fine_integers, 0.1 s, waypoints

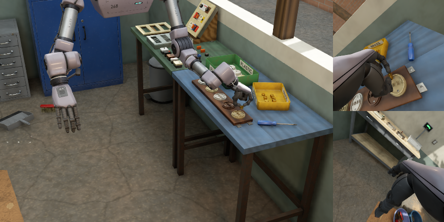R 592 -425 999, 0 0 -100, 100 0 0, 96, tips 15 -12 123, 26 105 124, 5 106 125, -16 106 122, -40 102 103. L 532 390 830, 0 0 -100, 3 -100 0, 3, tips 13 -33 109, 22 -58 110, 5 -44 64, -12 -42 57, -27 -39 52. Base. Camera 1955 -669 1820, -78 36 -50, 42 91 0
59249,-42496,99862,22206,22211,5,9600,1501,-1205,12306,2592,10543,12444,500,10633,12532,-1610,10618,12174,-3972,10202,10319,53193,39047,82955,31383,470,-1,286,1303,-3305,10909,2185,-5805,11032,500,-4377,6366,-1164,-4156,5661,-2745,-3884,5182,0,0,0

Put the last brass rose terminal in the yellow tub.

59186,-42475,99799,22208,22210,-7,9600,1499,-1201,12307,2592,10539,12445,500,10631,12533,-1610,10615,12175,-3972,10200,10320,47965,48122,83964,31340,-1555,-4,0,1956,-5769,9352,1967,-3419,9414,500,-4446,6325,-1164,-4256,5561,-2745,-3984,5082,13,10,-4
